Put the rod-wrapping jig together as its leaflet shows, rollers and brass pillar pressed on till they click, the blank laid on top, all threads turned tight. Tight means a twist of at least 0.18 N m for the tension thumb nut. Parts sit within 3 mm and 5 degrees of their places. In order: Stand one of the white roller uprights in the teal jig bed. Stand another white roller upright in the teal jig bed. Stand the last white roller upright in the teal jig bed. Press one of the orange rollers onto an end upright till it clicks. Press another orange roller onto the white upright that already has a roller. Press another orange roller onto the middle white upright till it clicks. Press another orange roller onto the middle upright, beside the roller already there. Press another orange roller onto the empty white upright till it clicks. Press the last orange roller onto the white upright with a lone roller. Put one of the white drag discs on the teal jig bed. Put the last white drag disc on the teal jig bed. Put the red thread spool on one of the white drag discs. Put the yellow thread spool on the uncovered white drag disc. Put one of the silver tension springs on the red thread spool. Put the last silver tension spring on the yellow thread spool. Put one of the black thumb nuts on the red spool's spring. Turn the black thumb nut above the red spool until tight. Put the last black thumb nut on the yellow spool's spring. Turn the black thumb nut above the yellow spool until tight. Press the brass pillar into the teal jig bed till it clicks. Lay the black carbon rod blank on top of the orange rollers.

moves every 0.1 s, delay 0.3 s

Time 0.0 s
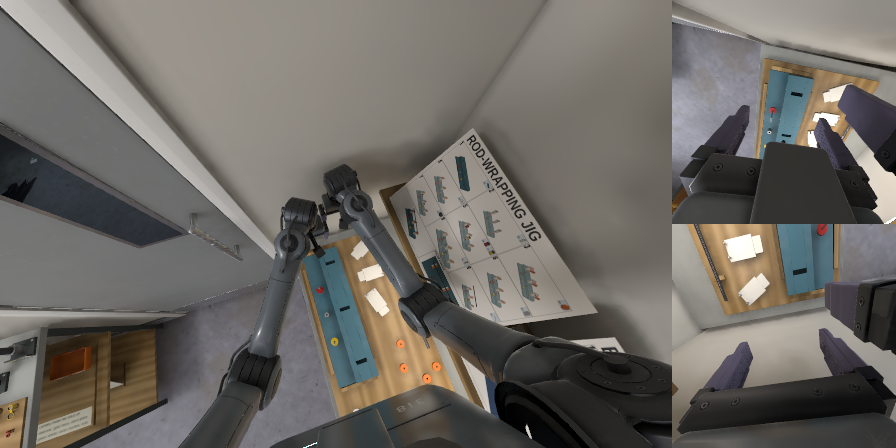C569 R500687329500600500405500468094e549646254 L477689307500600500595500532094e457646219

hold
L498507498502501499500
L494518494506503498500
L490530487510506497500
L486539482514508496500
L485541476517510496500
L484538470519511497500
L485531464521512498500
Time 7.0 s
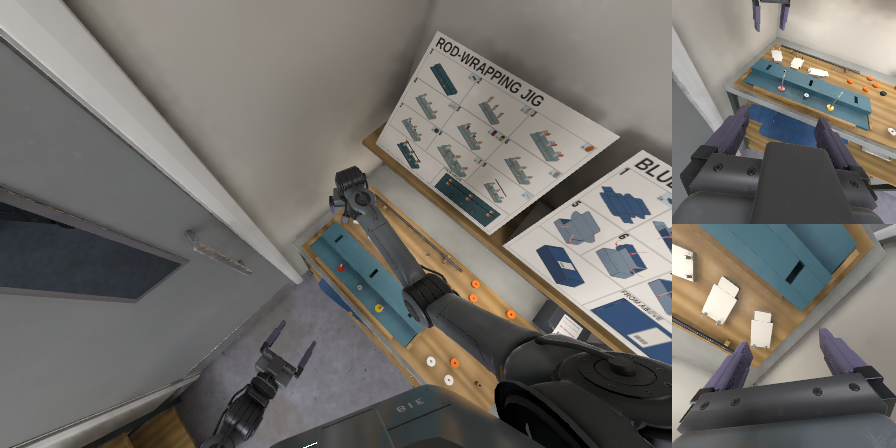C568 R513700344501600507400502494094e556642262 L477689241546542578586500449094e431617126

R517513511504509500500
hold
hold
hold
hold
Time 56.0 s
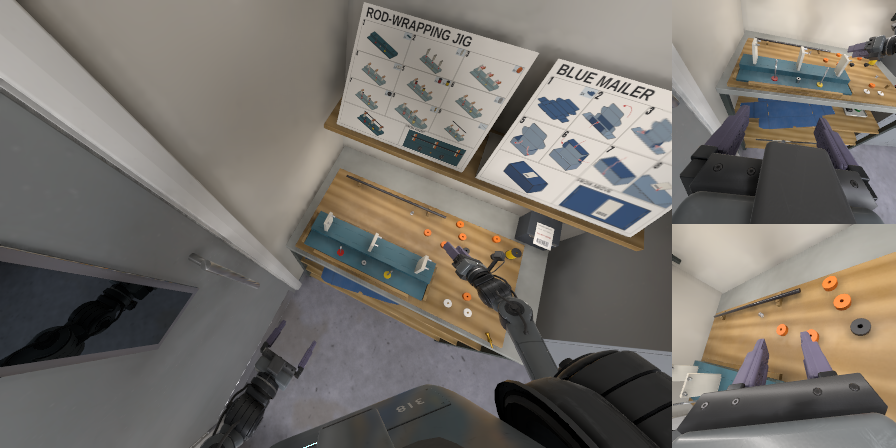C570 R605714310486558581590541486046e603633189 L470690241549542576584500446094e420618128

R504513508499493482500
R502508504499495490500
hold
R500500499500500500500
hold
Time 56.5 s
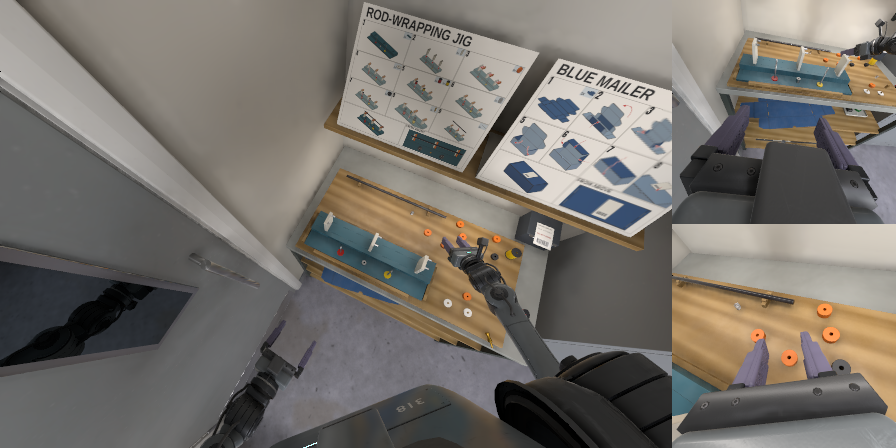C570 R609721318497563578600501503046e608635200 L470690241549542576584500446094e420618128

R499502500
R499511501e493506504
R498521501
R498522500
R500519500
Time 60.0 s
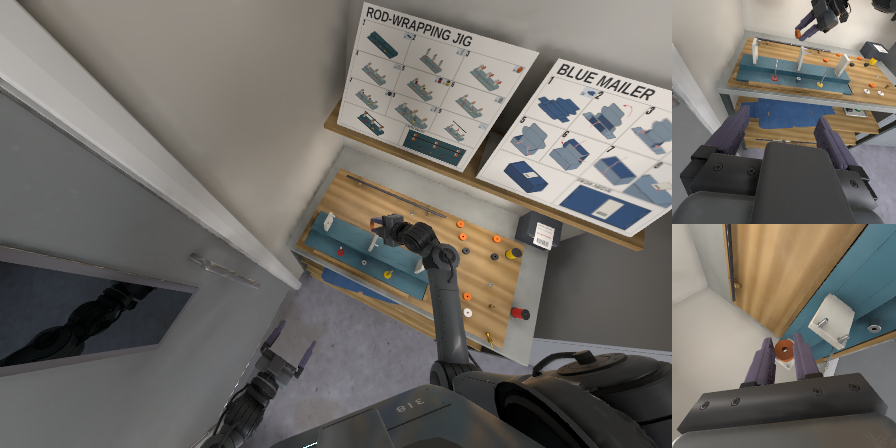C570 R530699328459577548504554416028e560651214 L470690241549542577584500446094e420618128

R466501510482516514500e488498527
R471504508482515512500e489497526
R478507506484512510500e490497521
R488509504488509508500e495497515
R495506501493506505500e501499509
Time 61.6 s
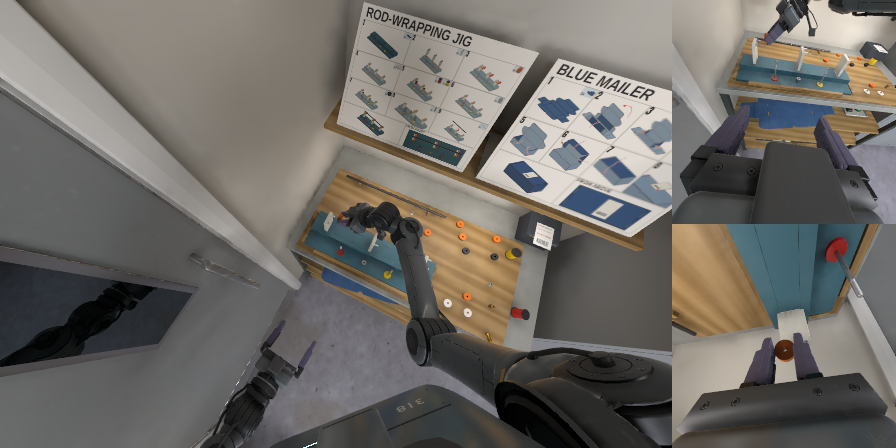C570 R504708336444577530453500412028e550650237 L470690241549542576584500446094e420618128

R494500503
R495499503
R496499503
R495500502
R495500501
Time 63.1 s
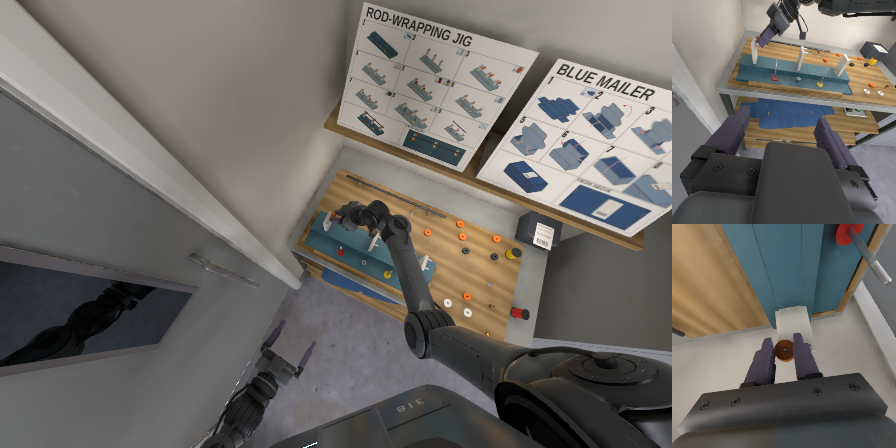C570 R498711339444578530453500412028e550649241 L470690241549542576584500446094e420618128

R478495508501500501500
R475494509501499501500
R475494509
R478494508
R487496504503500505500
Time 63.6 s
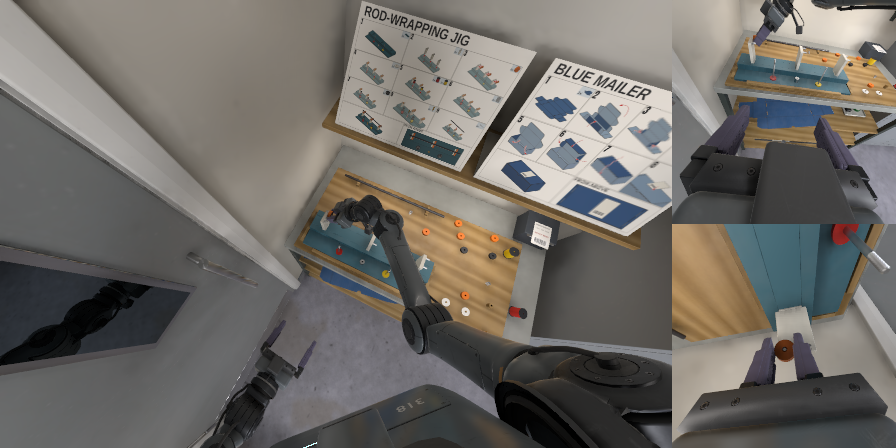C570 R496710340451583526452500412028e548648244 L471691241549542576584500446094e420618128

R495497502503500506500
R501499499503500506500
R506500497503500506500
R508501497502500505500
R509502497501500503500
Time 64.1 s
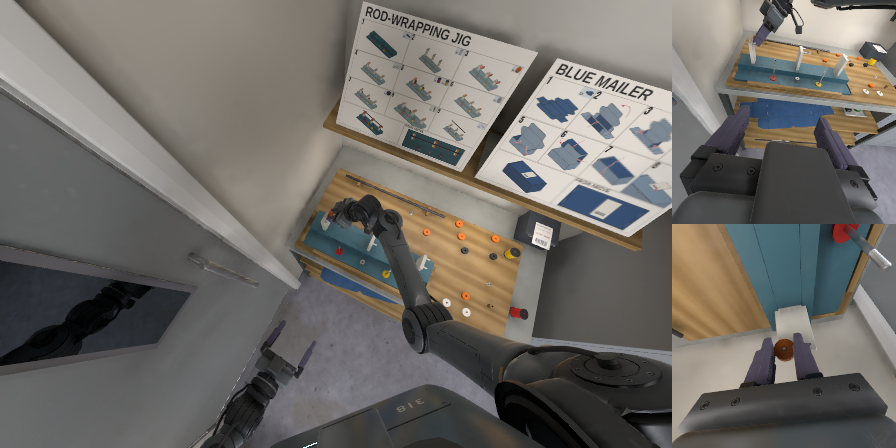C570 R496710340450582526453500412028e548648244 L470690241549542576584500446094e420618128

hold
R505501498500500499500
hold
hold
hold
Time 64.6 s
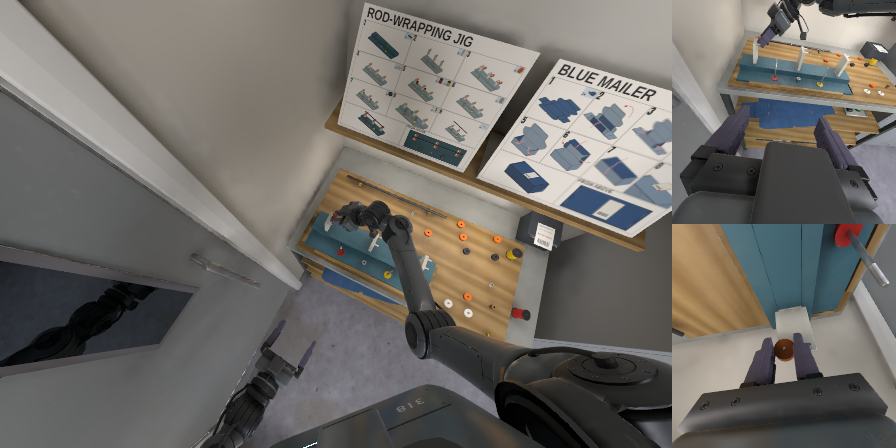C570 R498711339444577530453500412028e550649241 L470690241549542576584500446094e420618128

hold
hold
hold
hold
hold
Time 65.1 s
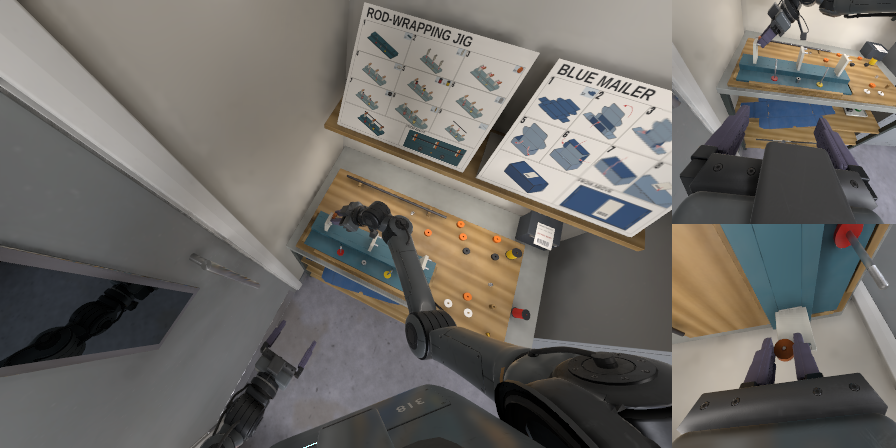C570 R498711339444577530453500412028e550649241 L470690241549542576584500446094e420618128

hold
hold
hold
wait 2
R505501498499500499510
R505501498499500499506
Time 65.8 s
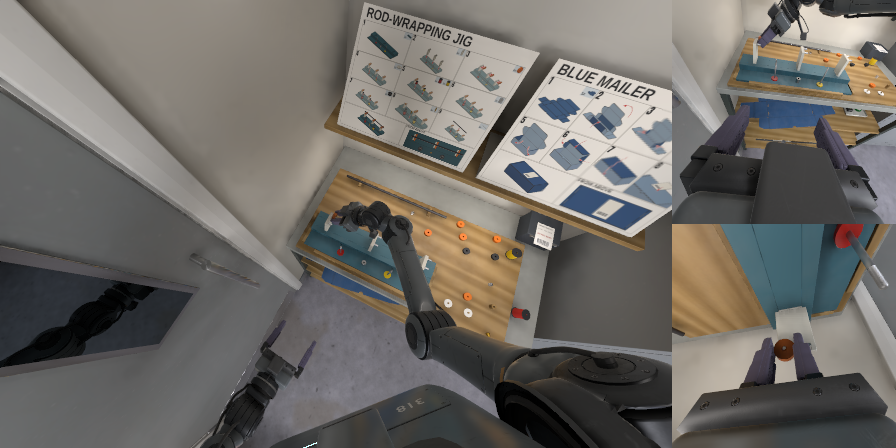C570 R498711339444577530453500412028e550649241 L470690241549542576584500446094e420618128

hold
hold
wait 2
R502498499
R509492496
R515486493500500500512
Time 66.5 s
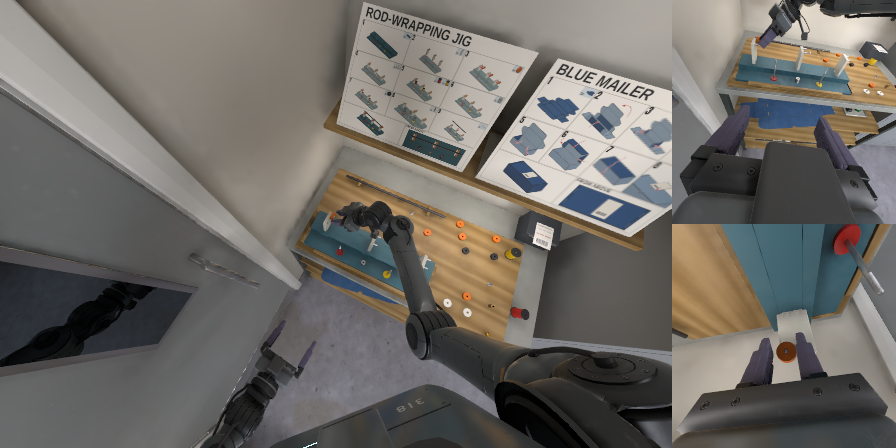C570 R500711338444578529453500412034e550649240 L470690241549542576584500446094e420618128

R518481491e496502487
R521481492503498497500
R523488497509495491500
R528493501514491487500
R537497502517489484500
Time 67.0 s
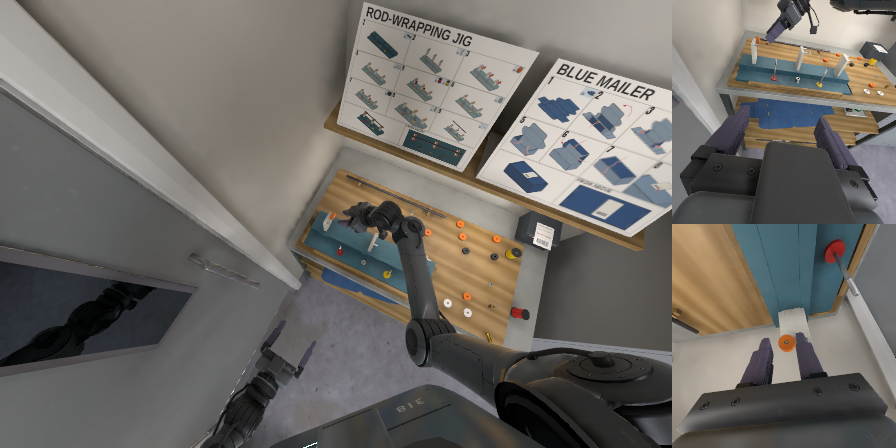C570 R506704335445578530453501412037e550649236 L470690241549542576584500446094e420618128

R546499503517489482500
R553500503516489481500e547498487
R557501504515488481500e549495488
R558503504514488480500e551491490
R560504504513489479500e551487491
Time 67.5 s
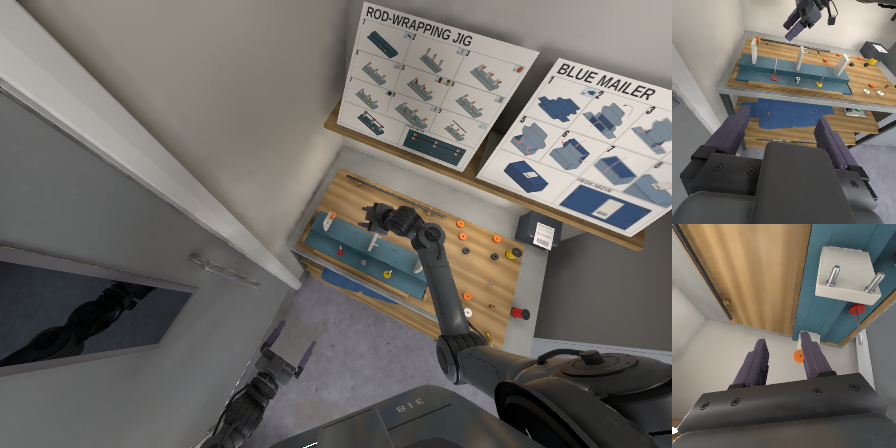C570 R527701335462582543476536410046e567651228 L470690241549542576584500446094e420618128

R560504504512489479500e550484492
R561505504511489478500e547481494
R562505504509489477500e544479496
R561506503508490477500e540478498
R561507504508490477500e535478500
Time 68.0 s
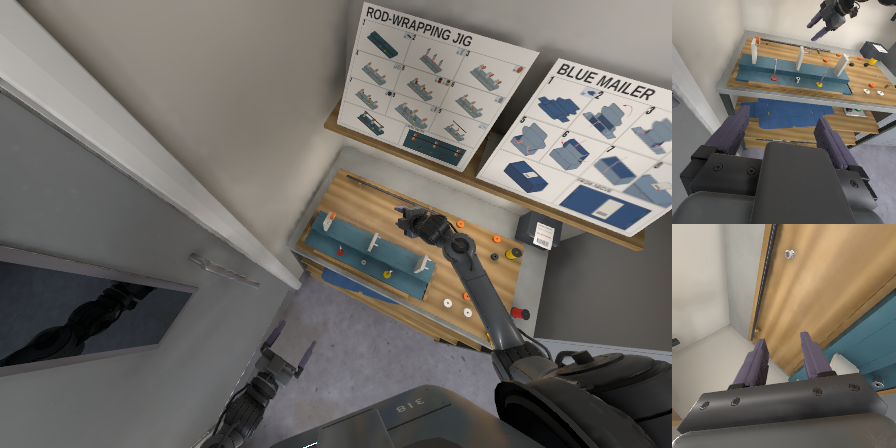C570 R560703336484581557516559421046e595646222 L470690241549542576584500446094e420618128

R561509504507490476500e531478503
R560510504505490475500e526480506
R559511503504491475500
R557512503503491475500
R554515503502492474500
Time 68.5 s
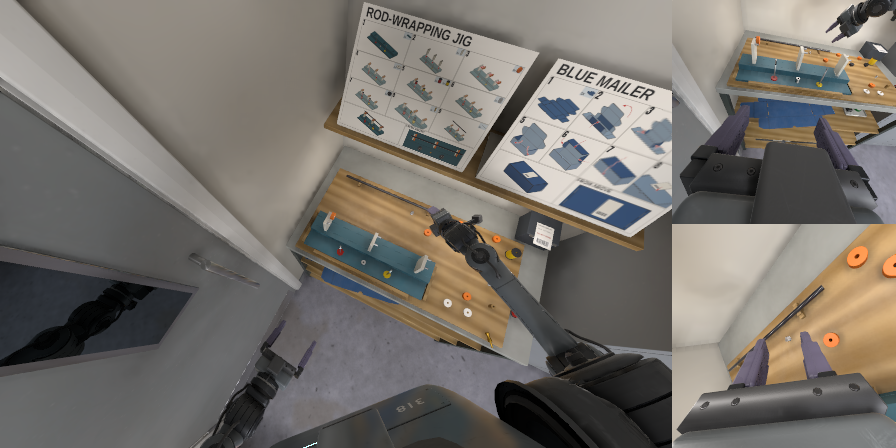C570 R594707338507574566557552436046e616634221 L470690241549542576584500446094e420618128

R549517504501493474500
R540519503500493475500
R529520501500494478500
R517518500500496484500
R505510500499499492500
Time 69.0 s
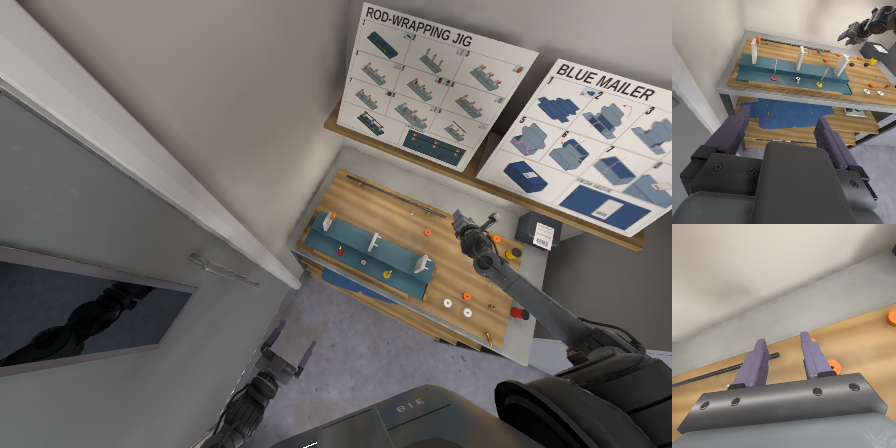C570 R624715339530563571584518449046e624627228 L470690241549542576584500446094e420618128

hold
hold
hold
R499512500
R499522501
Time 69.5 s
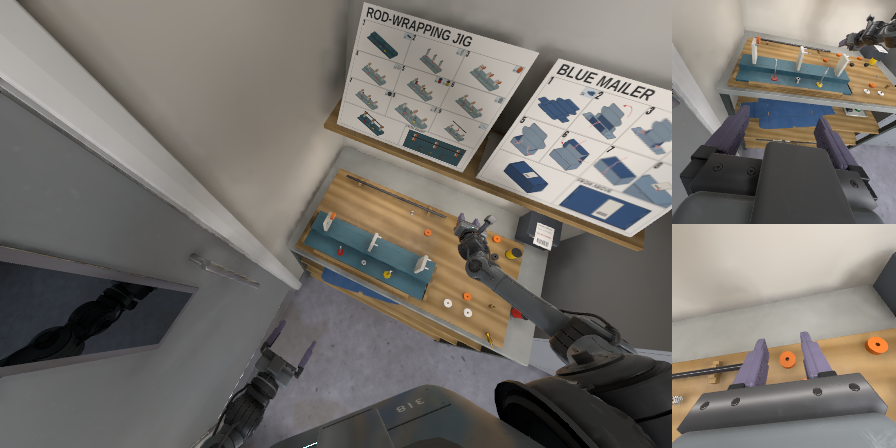C570 R630721339539557572588499453046e619630233 L470690241549542576584500446094e420618128

R498523501
R499519501
R500515500
R500512500500500500471
R500507500
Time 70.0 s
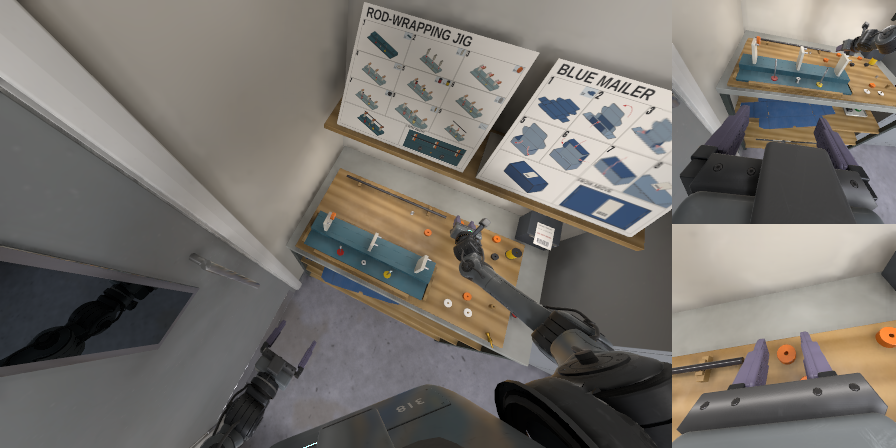C570 R630728339539557572588500453046e614634236 L470690241549542576584500446094e420618128

R500502500
hold
hold
hold
R500498499
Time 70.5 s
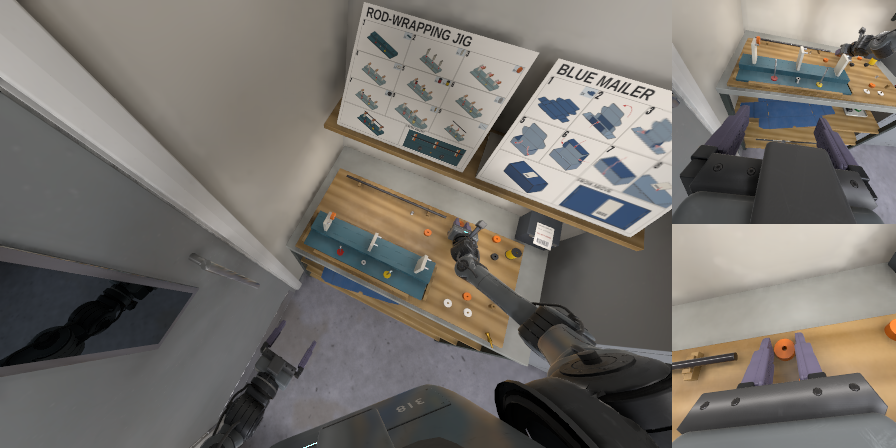C570 R630733339539557572588500453028e609637239 L470690241549542576584500446094e420618128

R500489499
R498480499501500501500
R490475494503501505500e518490480
R478474488504503510500
R463473484505504514500
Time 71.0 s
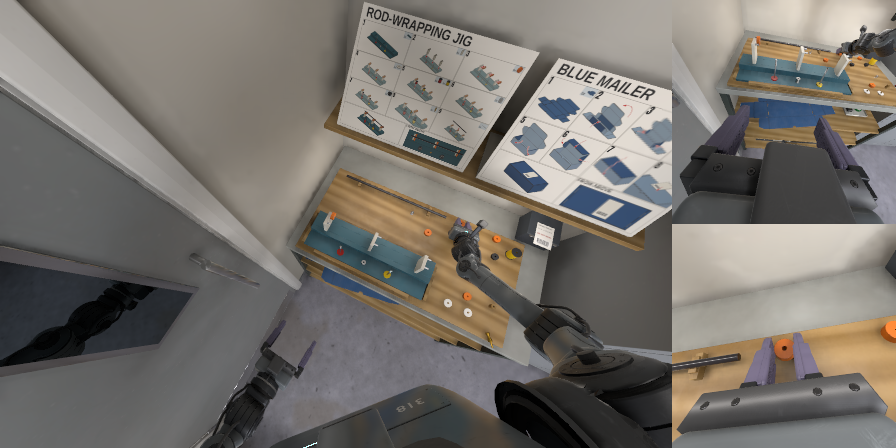C570 R630730339539557572588500453027e611636237 L470690241549542576584500446094e420618128

R452472485507504517500
R445473487507505518500
R442476488506505518500
R440479489506505519500
R440481490505505519500e481513483
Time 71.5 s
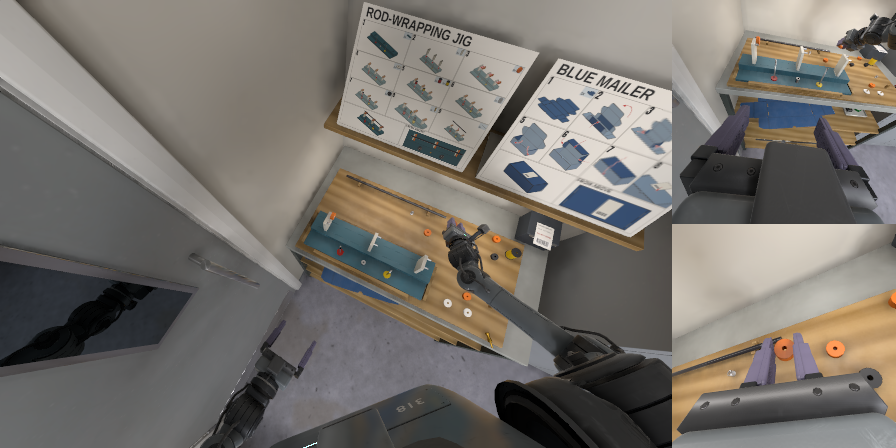C570 R614717333531558575583522449027e619631224 L470690241549542576584500446094e420618128

R439483492504505519500e476516485
R439484493504505519500
R439486493504505519500
R438487493503505519500
R437489494502505520500
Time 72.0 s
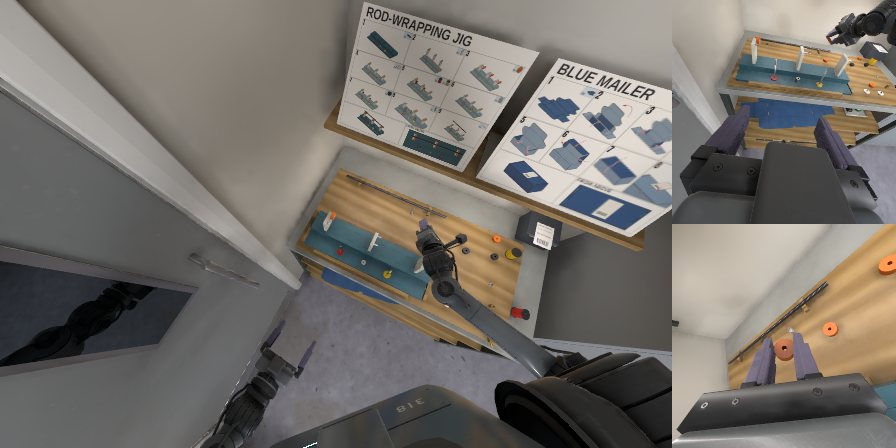C570 R578704328516559579561557445027e611636215 L470690241549542576584500446094e420618128

R437490495502505520500
R437492494502505520500
R436493494501504521500
R437496495500505522500
R437499496500505522500
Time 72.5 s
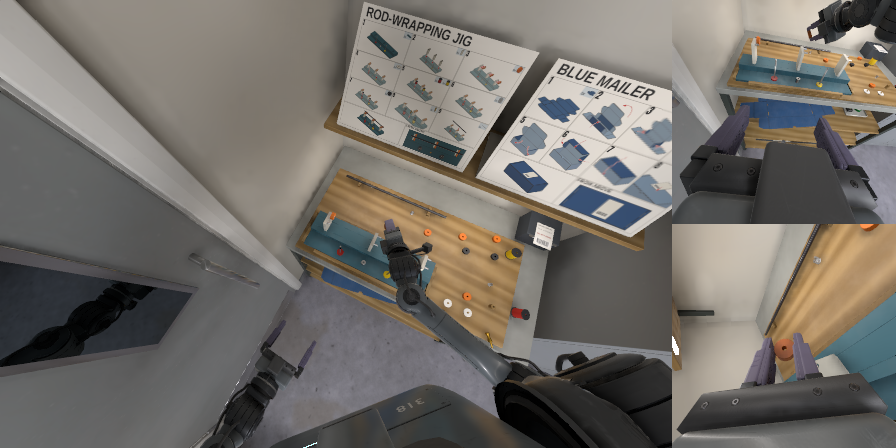C570 R543697325502557582530578445027e593645211 L470690241549542577584500446094e420618128

R437505496499505524500
R443511496498505525500
R460516496497504520500
R477518498497503515500
R490513499498501509500
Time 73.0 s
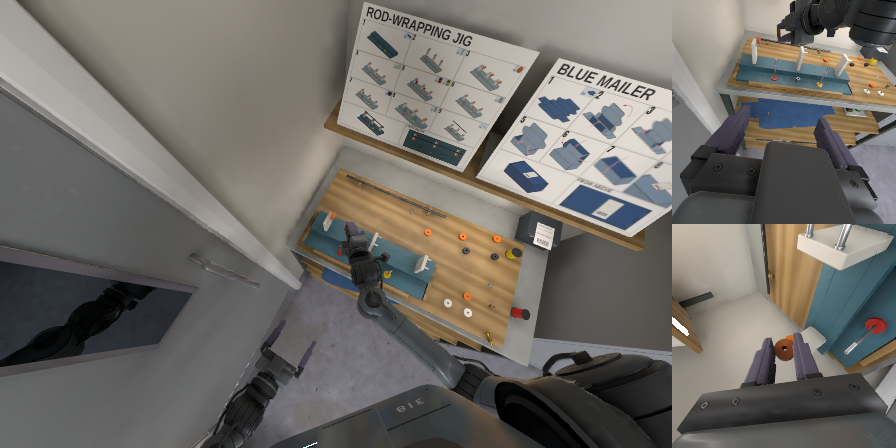C570 R511697324488554583493583445027e570650210 L470690241549542577584500446094e420618128

R497506500500500503500
R500502500500500501500
hold
hold
hold
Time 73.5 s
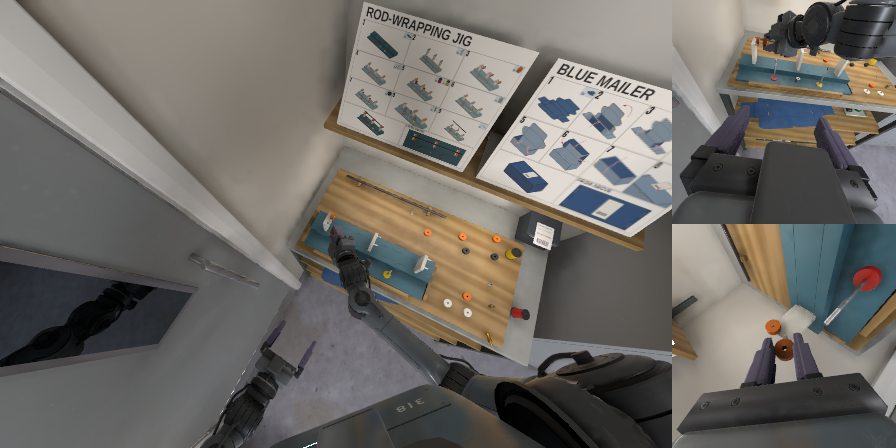C570 R498704323479552582470577443027e563650211 L470690241549542576584500446094e420618128

hold
R503506507
R506512514
R505512516
R503510512
R499507508
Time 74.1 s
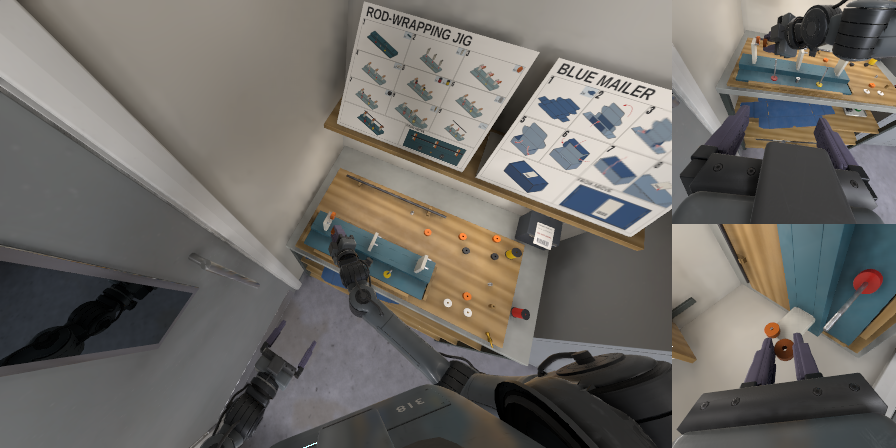C570 R499705324478553582470576443027e563650212 L470690241549542576584500446094e420618128

R496503505
R494500504
R493500503
R494500503
R496500503
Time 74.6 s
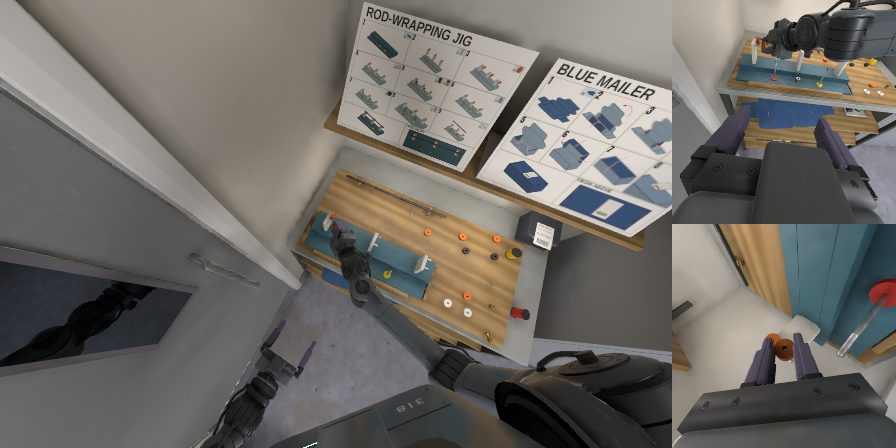C570 R499710330478553582470577443027e561651217 L470690241549542576584500446094e420618128

R496500502
R495500501
R493499502
R493499504
R496500503
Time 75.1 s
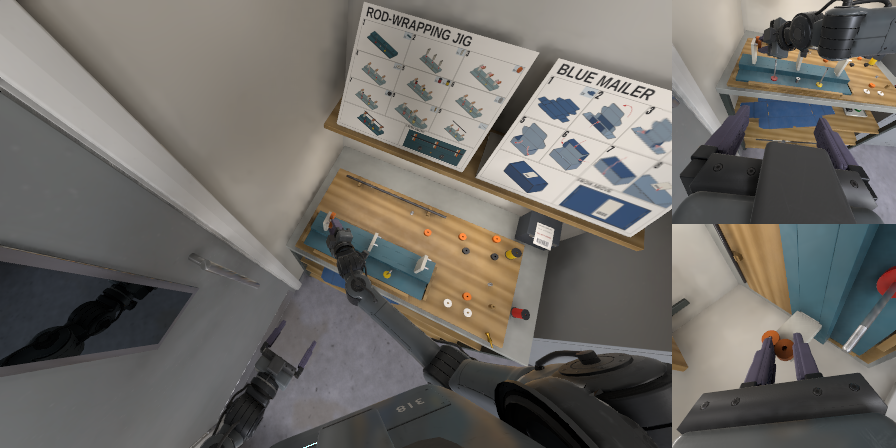C570 R496710332478553582470576443027e559651219 L470690241549542576584500446094e420618128

hold
R500500500
hold
R499499500500500499500
R495499502499500497500
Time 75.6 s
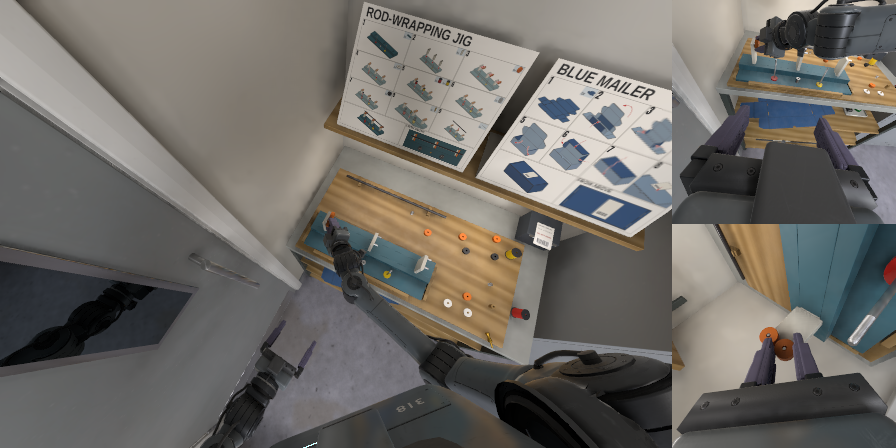C570 R494710333478553582470576443027e557651221 L470690241549542576584500446094e420618128

R490498505498500496500
R487496506
R483495507500499499500
R479494509500499500500
R475493511
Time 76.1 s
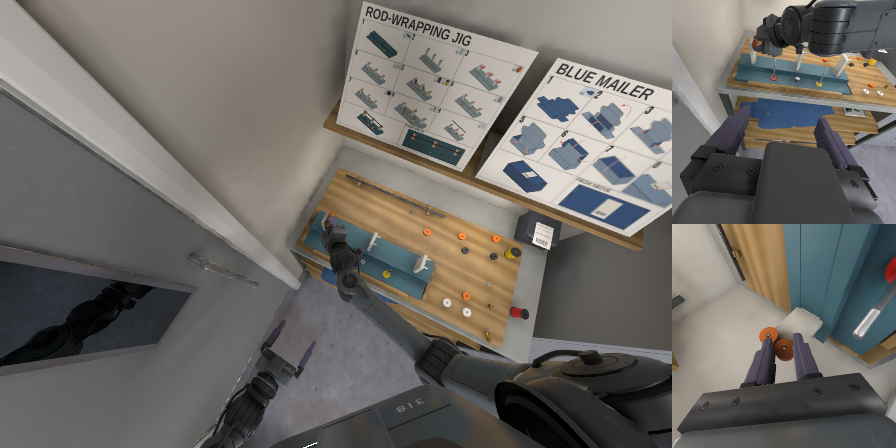C570 R493709334482556581473576441027e554651223 L471690241549542576584500446094e420618128

R476493510501498502500
R479493509502497503500e492499503
R485495506503497505500e500500499
R492497503503497506500e508501496
R499499500503497506500
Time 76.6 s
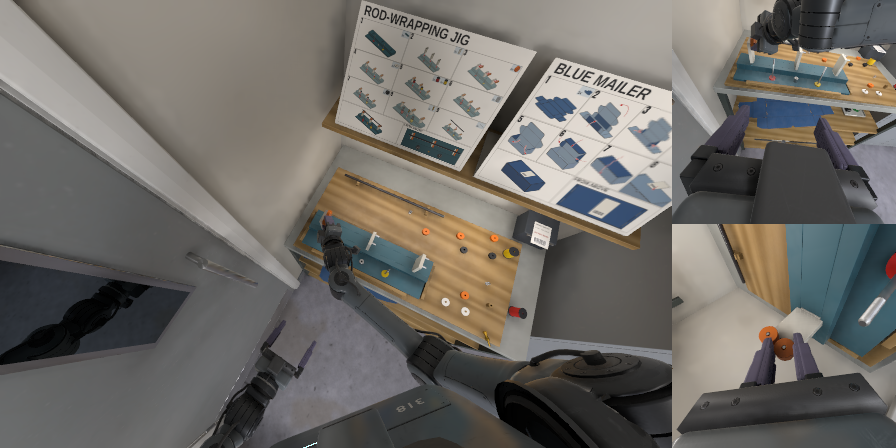C570 R491709334486559580476576440027e550650225 L471690241549542576584500446094e420618128

R504500497503498505500
R506501496502499505500
R507501496501499504500
R506501497
hold
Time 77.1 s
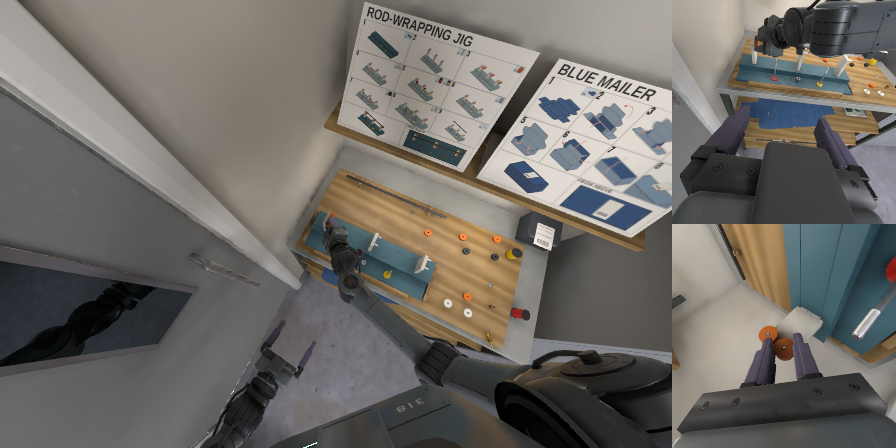C570 R494709333480554582472577443027e554651221 L470690241549542576584500446094e420618128

hold
R504501498500500498510
R504501498500500498507
hold
hold
R503501498499500499500
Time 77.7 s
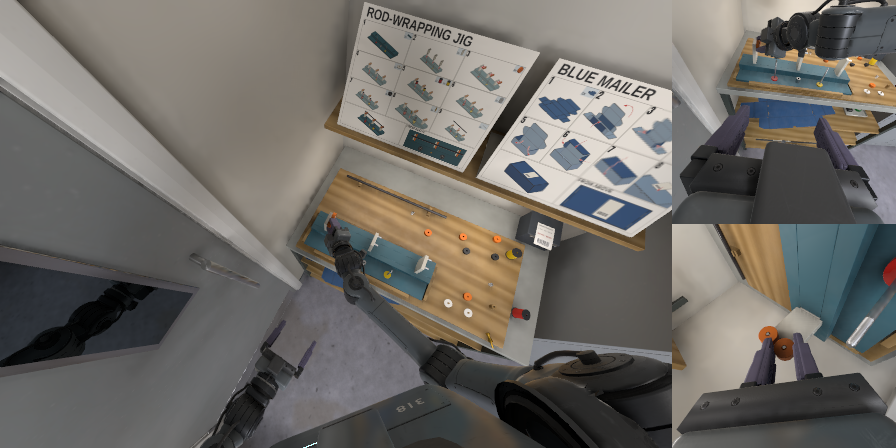C570 R495710333478552583469577444027e557651220 L470690241549542576584500446094e420618128

hold
R502497496
R507493489
R511489483500500500512
R514485481500500499500
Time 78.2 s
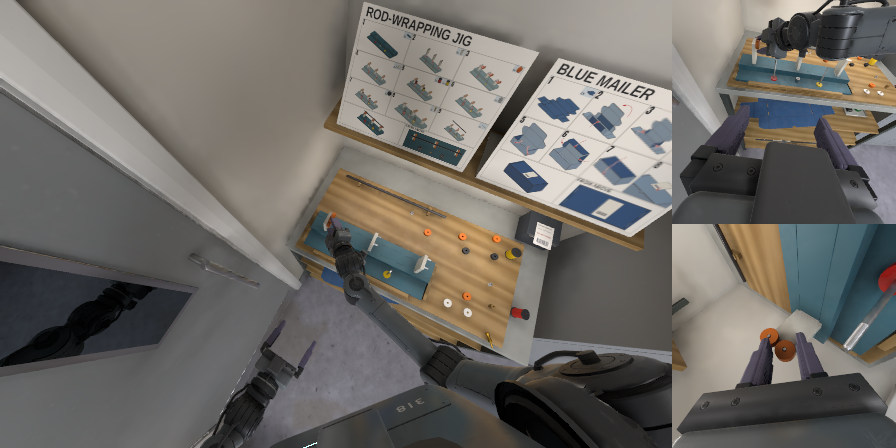C570 R496710332479553582470577443034e557651219 L470690241549542576584500446094e420618128

R518483486501499494500
R525483494502497487500
R537485500503496481500
R550489503503495478500
R558493502502495478500
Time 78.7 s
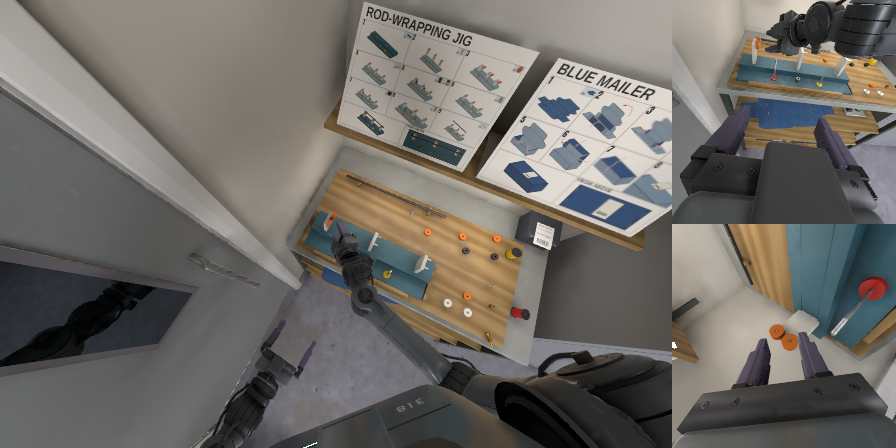C570 R502703324480553582473578443046e564650211 L470690241549542576584500446094e420618128

R561496502501495479500
R561499503500495479500
R561501503500496480500
R561503502500496481500
R560503502499495481500
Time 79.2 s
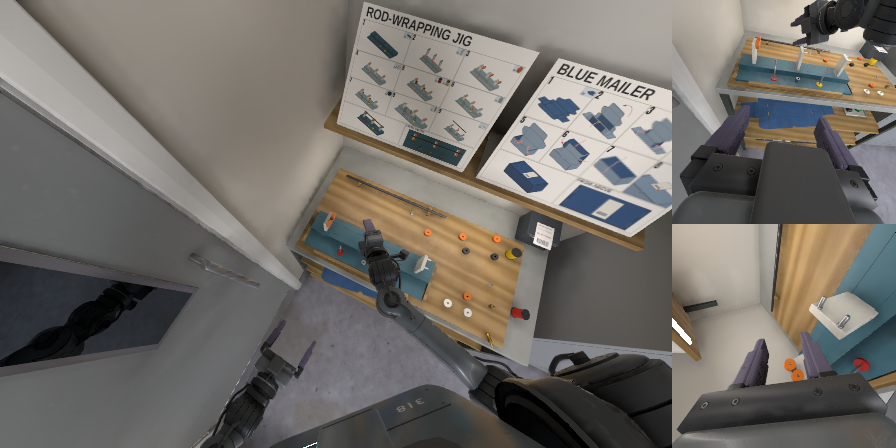C570 R529698324494556583511583445046e583648209 L470690241549542576584500446094e420618128

R560504503498495481500e534483502
R561506503498496481500
R560508502497496482500
R560508502497495482500
R560509502497495482500
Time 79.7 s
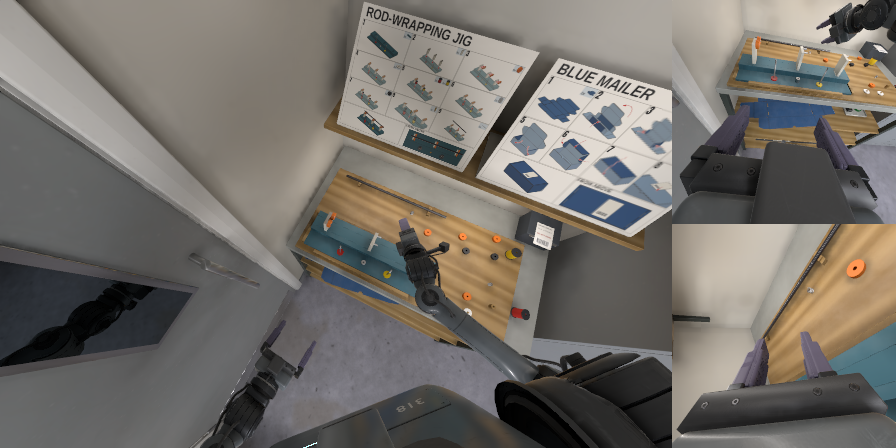C570 R563699324508558581546570446046e605639210 L470690241549542576584500446094e420618128

R559511502496496481500
R559513502495496481500
R559516502494495481500
R556520502494495480500
R552525502493495480500
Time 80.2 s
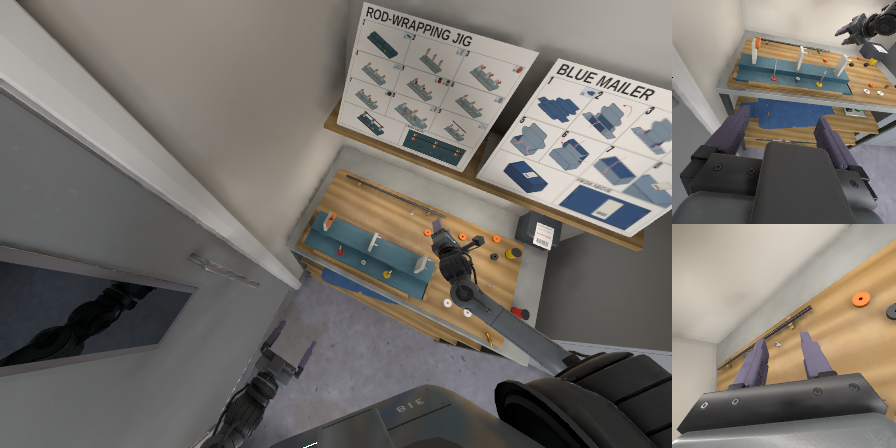C570 R597704325521558579572545447046e621629214 L470690241549542576584500446094e420618128

R541527501493495482500
R527525501494496485500
R512519500496498491500
R503509499
hold
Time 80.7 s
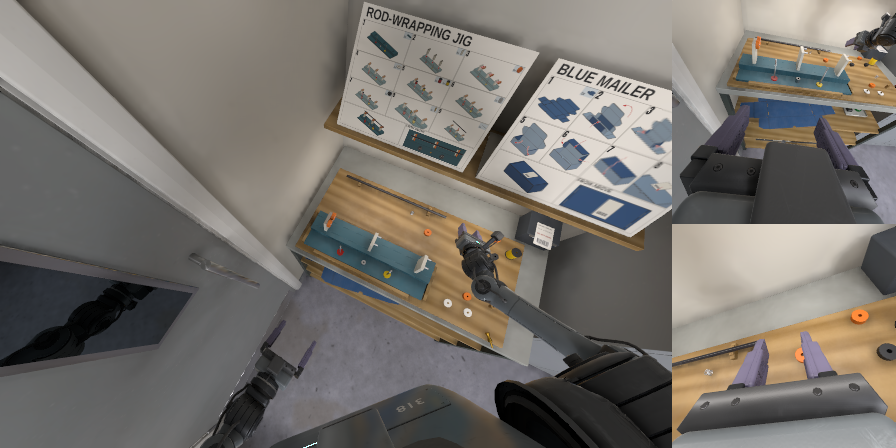C570 R626716325535558574587509451046e625625221 L470690241549542576584500446094e420618128

R500500500500500500500
hold
R500506500
R500517500
R499523501
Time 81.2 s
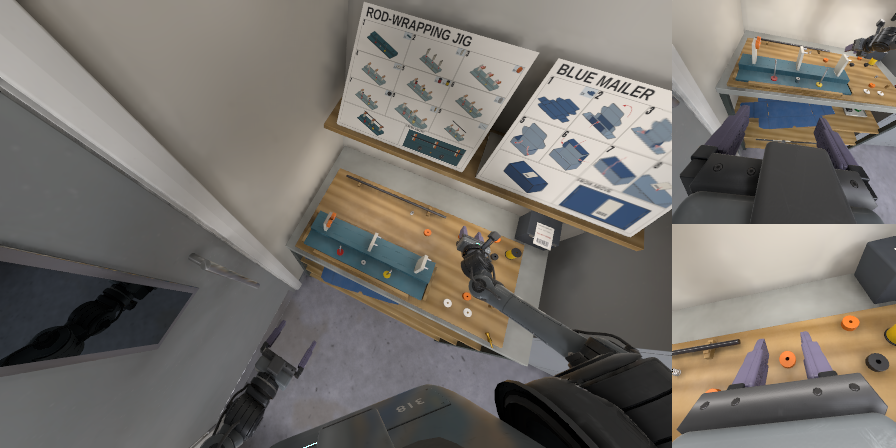C570 R630721325538557572588500453046e623628224 L470690241549542576584500446094e420618128

R498521501
R499517500
R500513500
R500509500499500500471
R500504500
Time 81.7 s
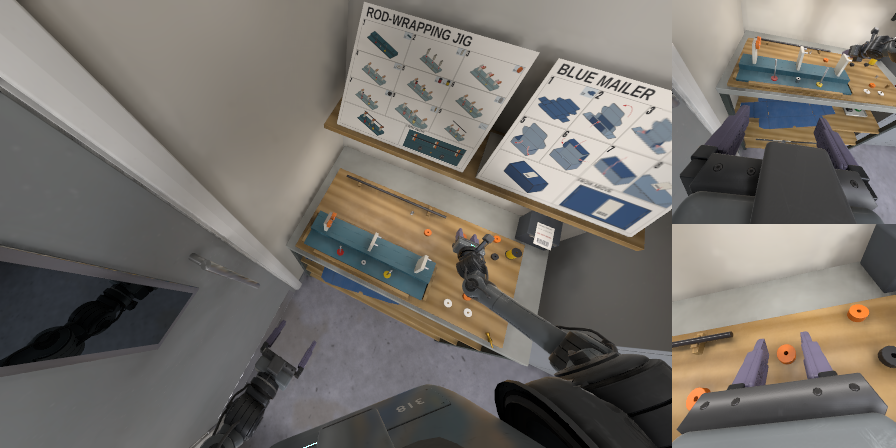C570 R629729325538557573588500453046e617633226 L470690241549542576584500446094e420618128

R500501500500500500500
hold
hold
hold
hold
